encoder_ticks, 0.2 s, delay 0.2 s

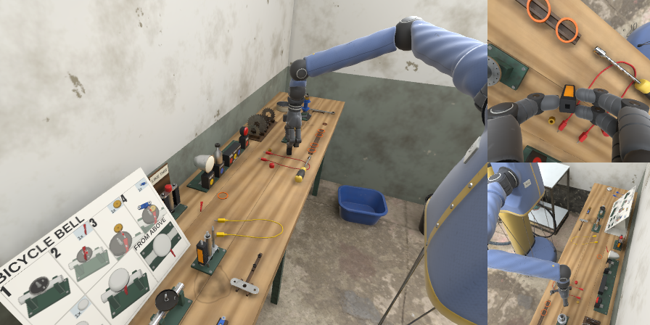R joints 105 66 -125 96 -68 4 -6, 704 -596 60, 0 0 -100, -58 82 0, 23, tips 0 -25 158, 15 20 160, -15 20 160. Torso joints 778. Base. Camera 333 610 736, 39 -75 -54, -88 -47 2
3243,2794,623,3136,1278,2089,1977,23,0,-25,158,15,20,160,-15,20,160,778,0,0,2048

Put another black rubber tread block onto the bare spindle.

3243,2794,623,3136,1278,2089,1977,2,0,-13,153,15,9,155,-15,9,156,778,0,0,2048
